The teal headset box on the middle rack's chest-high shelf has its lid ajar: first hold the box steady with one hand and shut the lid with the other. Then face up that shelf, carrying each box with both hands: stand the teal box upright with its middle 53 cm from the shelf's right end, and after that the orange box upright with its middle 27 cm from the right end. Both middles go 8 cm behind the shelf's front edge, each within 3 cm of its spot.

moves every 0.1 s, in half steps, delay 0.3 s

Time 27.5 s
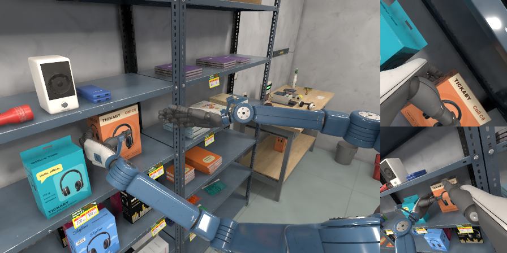C524 R488603454430550449434483574042t579647605i538704637m506717645r475705638l443675621e659586438 L415610471501496600600500499136t521516675i530354678m506351678r482350673l461356648e537673392

hold
L475498518500504500500
L447496538498508500500
L441496538498512500500
L452496526500512500500
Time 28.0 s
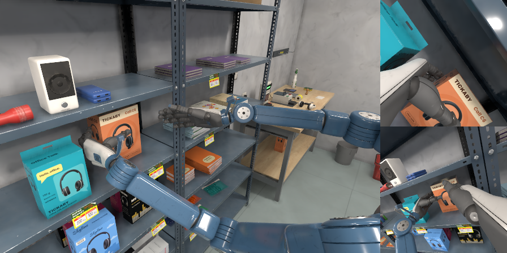C524 R488603454430550449434483574042t579647605i538704637m506717645r475705638l443675621e659586438 L415610471500496600600500500136t521516675i530354678m506351678r482350673l461356648e537672393

L472494520500512500500
L493492517500510500500
L509494517500508500500
L515494517500508500500
L513496515500506500500
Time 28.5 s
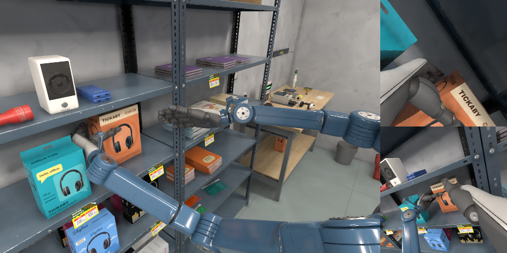C524 R487603454430550449434483574042t579647605i538704637m506717645r475705638l443675621e659586438 L402611481513497599599500487136t521516675i530354678m506351678r482350673l461356648e520664390

L509496511500506500500i500497499
L508496507i500497499
Li500497499
hold
Li500499500
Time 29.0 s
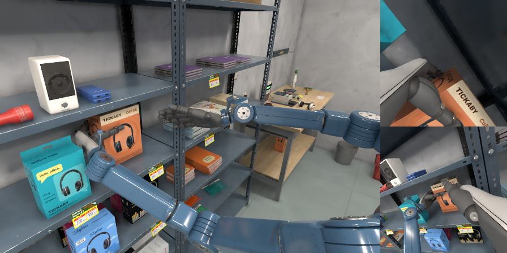C524 R488603454430550449434483574042t579647605i538704637m506717645r475705638l443675621e659586438 L405611486520497598598500480136t521516675i530353677m506351678r482350673l461356648e518662390

L504496496i500501500
hold
Lt500497501i500506501m500504500r500504500l499504502
L504496498t500495501i500509501m500505499r500505500l499505503
L506496498i500508501m500504500l499505502
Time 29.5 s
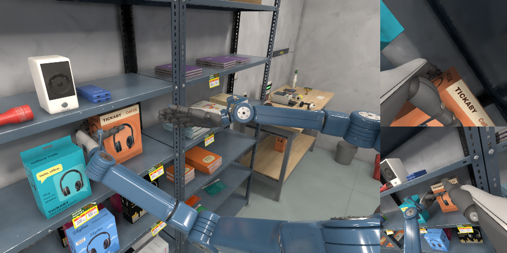C524 R488603454430550449434483574042t579647605i538704637m506717645r475705638l443675621e659586438 L405610486520497598598500480136t521516675i530352677m506351678r482350673l461356648e518662390

L508496501t500496500i500506500m500505500r500504500l500504502
Lt500499500i500499500m500506500r500504500l500501500
L506496498t500499501i500498500r500504500l500495498
Lm500505500r500504500
Lm500506500r500504500
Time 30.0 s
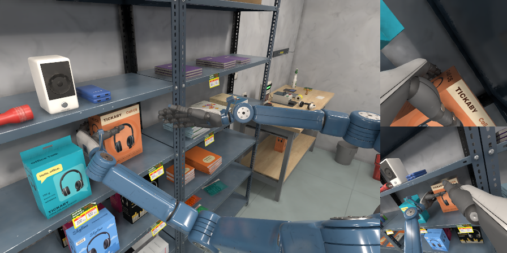C524 R488603454430550449434483574042t579647605i538704637m506717645r475705638l443675621e659586438 L406611486520497598598500480131t522512676i530362678m506358678r482357673l461363651e518662391

L504494498t500499500r500504500
Lm500505500r500504500
Lm500505500r500504500
Lm500505500r500504500
R502496496 Lm500505500r500504500
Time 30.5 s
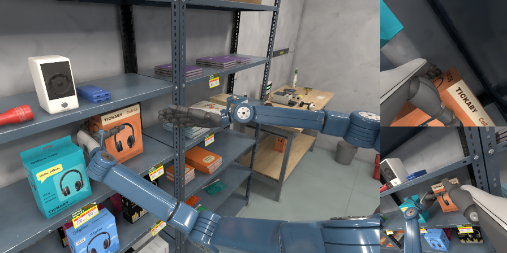C524 R488603454430550449434483574042t579647605i538704637m506717645r475705638l443675621e659586438 L406611486520497598598500480127t521511676i530359678m506366678r482363673l461359649e518663391

R494498502500502502500 Lm500505500r500504500
R485498507500504504500 Lm500505500r500504500
R479500510500506504500e465516483 Lt500494501i500504501m500501500l500501500
R479500514500508504500e461514483 Lt500485503i500508502m500502500l500501501e498492506
R479500512500506506500e459522483 Lt500477504i500511502m500504500l500502501
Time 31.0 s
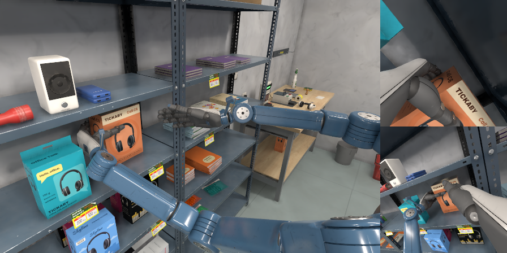C524 R486603455429549449435483574042t579647605i538704637m506717645r475705638l443675621e658587437 L406610486520497598598500480124t521511676i530359678m506374678r483370673l461359649e518663391

R483498511498506506500e463520483 Lt500477504i500511502m500505500l499502501
R489500509e471520488 Lt500481502m500507499r500501500l499499500
R492498503500504502500e471518486 Li500507501m500509499l500501500
R496496502e477516488 Lt500486501l500502501
Re483514491 Li500507500l500502501
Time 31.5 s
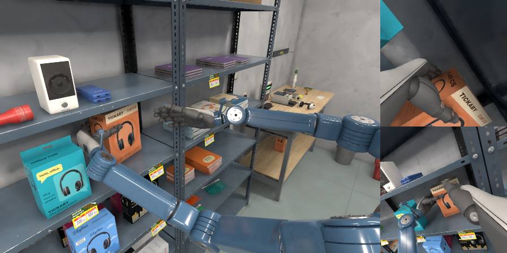C524 R480604459425546452439482577042t579647605i538704637m506717645r475705638l443675621e652589434 L406611486520496598598500480110t522501679i530366679m506374678r483371673l461363651e519662391

Lt500484501i500507500m500509499r500501500l499502501
hold
Lt500482501m500510499r500502500
hold
R504494494
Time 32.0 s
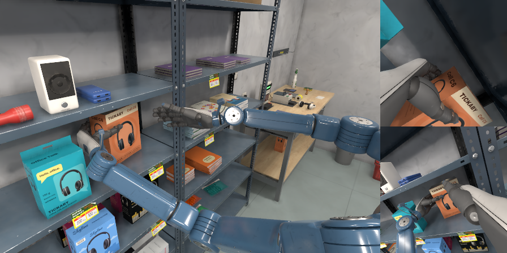C524 R478604460424545453440481578042t579647605i538704637m506717645r475705638l443675621e650590433 L406610486520497598598500480108t522502678i530369679m506375678r483372673l461366653e519662391

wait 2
Lt499481501i500505500m500510499r500502500l501501500
hold
Lr500502500l500502501
R504494498500502502500 L506494494502500502500i500503501r500502500l500502501
R502490502498502502500 L513492491504502506500
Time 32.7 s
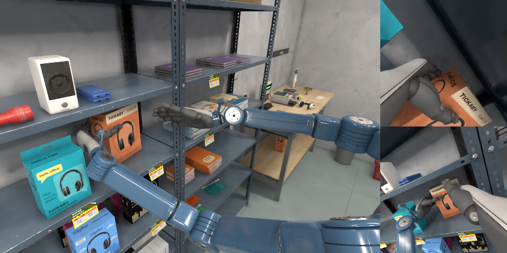C524 R478604460424545453440481578042t579647605i538704637m506717645r475705638l443675621e650589433 L406610486520497598598500480107t522502678i530370679m506376678r483374673l461367653e519662391

R502488504496502502500 L523490484505504510500t499480501i500505501m501511499r500502500l500501500
R502488506494502502500 L532490476509504515500
R504490506494504502500 L536490473511506517500i500505500r500502500l500501501
R504490506496504504500 L536490471511508517500r500502500l499501501
R502490504498502504500 L535492467511512517500
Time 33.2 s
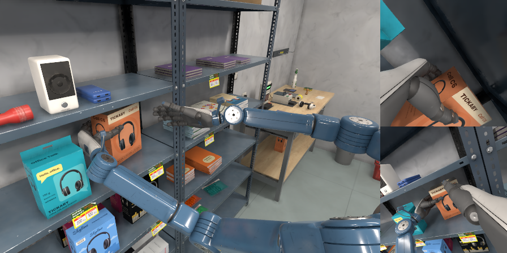C524 R478603462423544453441482579042t579647605i538704637m506717645r475705638l443675621e649590433 L408610485521496598598505479105t522501677i529371679m505377678r483375673l461369654e520664390

R502492502498502502500 L537492461513514517500t499481501i500502500r500502500l500503501
R500492496 L537494459513514515500l500501500
R499492490500500502500 L535494459511512513500
R504492480500498500500 L531496466506512506500
R516492475498496498500 L524496478500510498500t498479501i500503501m501511499r500503500l499499500
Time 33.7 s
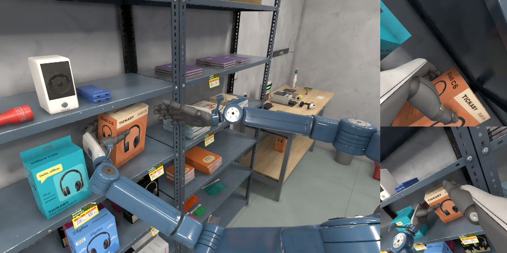C524 R477601464422540452443485581042t579647605i538704637m506717645r475705638l443675621e648591432 L418609477529491595594522473104t522501677i529374679m506377678r482376673l461371654e522672384

R524486478498494498500 L521494486496508494500
R525484484498496498500 L523494492495508492500i501504500m501512499
R521482490494498500500 L520496496493508489500l500501500
R517482491492498499500m501501500 L516496495493508489500
R515484493492498501500 L514498497491508489500
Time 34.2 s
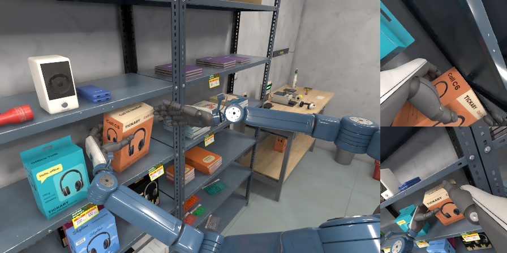C524 R478600461423540451442486580042t579647605i538704637m506717645r475705638l443675621e650590434 L424609470536489593591527467102t521499678i529374679m506378678r482377673l461372655e523676379

R512484495492498501500 L514496497491506489500
R512484497492500501500m500499501 L516496497491506489500
R512484499492500501500m500498501 L518498499489506489500e496494504
R510486503492502501500 L516500501489504489500
R506492502494502502500m500502498 L512498503491504489500
